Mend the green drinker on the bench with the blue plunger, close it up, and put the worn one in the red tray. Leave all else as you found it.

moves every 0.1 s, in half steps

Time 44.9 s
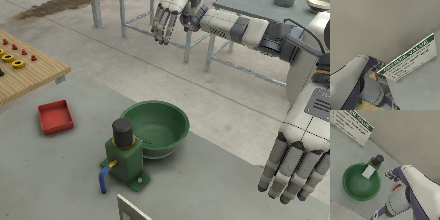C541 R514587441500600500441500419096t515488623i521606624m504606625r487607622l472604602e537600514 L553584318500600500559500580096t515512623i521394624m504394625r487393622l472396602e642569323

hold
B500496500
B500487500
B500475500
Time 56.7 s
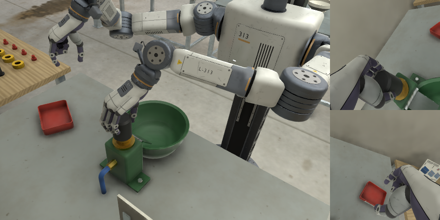C541 R431608432500600500410500456036t515512625i515581625m506543574r490541566l479539560e463611508 L477626382500600500590500543046t517484624i516422625m502423626r487431622l472429610e579585367

L500472500t503443472i504538487r500504499e497476505
L500480500t501442471r500496500e501482502
hold
Li496535487r500502499
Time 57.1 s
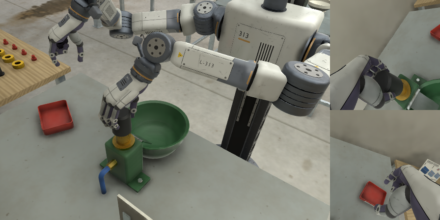C541 R431608432500600500410500456036t515512625i515581625m506543574r490541566l479539560e463611508 L477621382500600500590500543045t514484624i526425626m503423626r488430622l472429610e579582367

Lt506443472i494534488m502523492r501509498
L500496500t507446475i496533489m502521493r501508498
L499472498t506451480i500530491m503519494
L501448497t504458486i499525494m503516495r501505499
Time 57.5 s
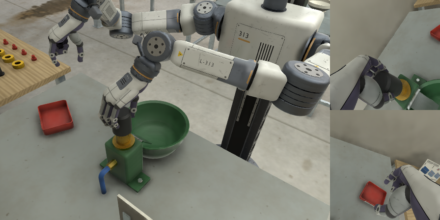C541 R431609432500600500410500456036t515512625i515581625m506543574r490541566l479539560e463611508 L477619382500600500590500543046t513484624i523424626m503423626r487431621l472429610e579581367

L514436491500498500500t503464490i497521495r500504499e513458500
L530442484500496500500t502468492i498519496m502515496r500503499e528454489
L556462465500492500500t501470493i498518496m502514496
R504500494 L577486452500488500500t501471493m502513496
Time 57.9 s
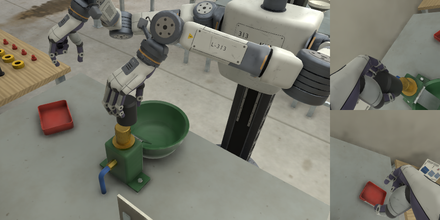C541 R431609432500600500410500456036t515512625i515581625m506543574r490541566l479539560e463611508 L481609380500600500589500545047t514485624i523424626m503423626r487432621l472429610e584573365

R518502477500506500500e498498486 L588498442500486500500t501472494i498516497r501502500
R535506459500512500500e494486475 L589502444499486498500t502473494m501512497
R551508443501516502500e491478461 L591502443501486497500i498515497r500501500
R562512432500518500500e490470451 L591502445502486499500t502474495m501511497r500502500
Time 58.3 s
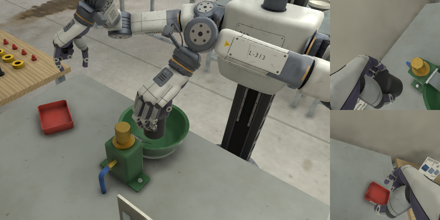C541 R437610425500600500407500462036t515512625i515581625m506543574r490541566l479539560e462609503 L502608367500600500584500555047t514486624i523424626m503423626r488432622l472430610e601573354

R568512425500520500500e492464435 L591502443500488500500
R569512423500520500500e494462430 L593502442499488498500
R568510423500520500500e499460425 L591500443499486498500m502511497r500501500
R568512423500520500500e503458419 L590500446500486500500t502475495
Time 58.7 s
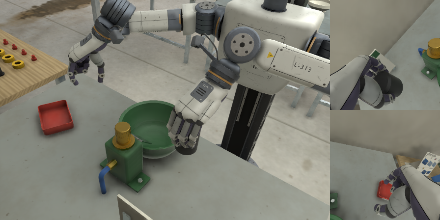C541 R452612409500600500403500476036t515512625i515581625m506543574r490541566l479539560e461601488 L522608356500600500578500563047t514486624i523424626m503423626r487432622l472430610e620574348

R568512425500522500500e507450418 L583502450502488499500r501500500
R570512425500522500500e516442419 L575502452502490499500
R568512423499520498500e521438417 L557500462499492498500
R566514426499520498500e529448415 L541500476499494498500
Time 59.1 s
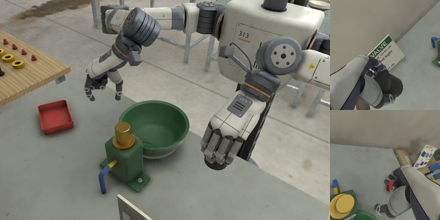C541 R467615394500600500400500491036t515512625i515581625m506543574r490541566l479539560e464589471 L538609346500600500573500569047t514486624i523424626m504423626r488431622l472430610e636576346

R559516435498518501500e532458422 L520498489i497514497r500502499
R548520447500516500500e530474436 L505500496
R529526467e519482462
R514530485e508488487
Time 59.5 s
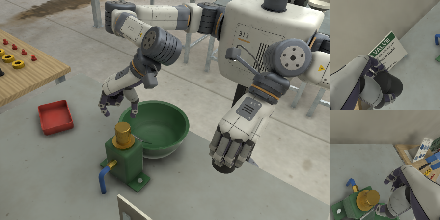C541 R477619382500600500400500502036t515512625i515581625m506543574r490541566l479539560e470583457 L540609345500600500572500569047t515486624i522424626m504423626r488432621l472430610e639577346

R503522497e501492502
Re500498500
hold
hold
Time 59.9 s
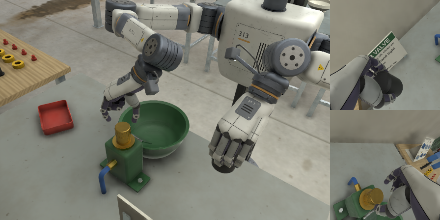C541 R478622382500600500400500502036t515512625i515581625m506543574r490541566l479539560e470582457 L540609345500600500572500569047t515486624i522424626m504423626r488432621l472430610e639576346

R503524501e499500503
R503546503t501502499i500499500e497500505
R503550503t501511499i501490500m500500499r500500499l500500499e499494504
R503542501t500505500i500495500m500501500r500499500l501500500e501486504
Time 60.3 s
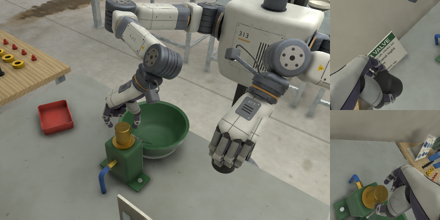C541 R478629382500600500400500502032t515515624i515579625m506544574r490541566l478539560e470581458 L540609345500600500572500569047t515486624i522424626m504423626r488432621l472430610e639577346

R502526499t500511500i500488500m500500501e503486501
R502514499t499510500i499495500m500500501r500500501e502490499
R500504500t500510500i500501500e501492502
Rt502520495i503478494m500500498r500501499l500500499
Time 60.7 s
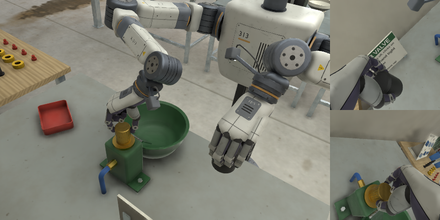C541 R478633382500600500400500502023t515522625i515576626m506544575r490540566l479539560e471579458 L540609345500600500572500569047t515486624i522424626m504423626r488432621l472430610e639576346

Rt505540483i507456481m500500497r500500497l500500497 Lt502475495i498515497r500500501
Rt508552470i510444467m500500497
Rt507552470m500500497r500500497
Rt508554468i511445466m500500497r500500497l501500497
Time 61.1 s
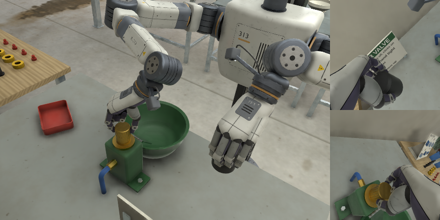C541 R479633382500600500400500502019t515525624i515575624m506544571r490540563l479539557e471579458 L540609345500600500572500569047t515486624i521424626m504423626r488431622l472430610e639577346

R496500501500496500500t507551470m500500497 Lr500499500
R492500501498484501500t507549471i511441466m500500497r500500497
R490498501498470501500m500500497r500500497l500500498
R490498503501454502500 Lr500502499
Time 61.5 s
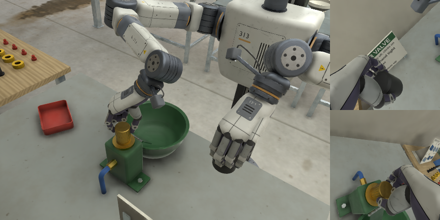C541 R479633383501600500400501490018t518528623i514577623m506544568r491540560l479539554e469579461 L541609345500600500572500569047t515486624i521424626m504423626r488431622l472430610e639577346

R490498501501438502500m500500497r499501497l500501498
R491498497498418501500e474502576
R490498495497400499500t498548472m500500497
R492498494498388501500m500501498r500501499l500501499
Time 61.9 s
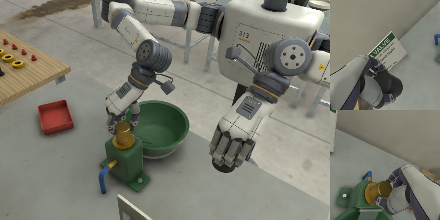C541 R479633384501600501420501440018t521528623i514577623m506544564r490541557l479540552e464580475 L540608345500600500572500569047t515486624i521424626m504424626r487432622l472430610e638577346

R492500494498390501500e484518579
R492498494496400501500e491508562
R492498494496412501500r500501499l500501499e494512540
R493498492496442501500e496512520
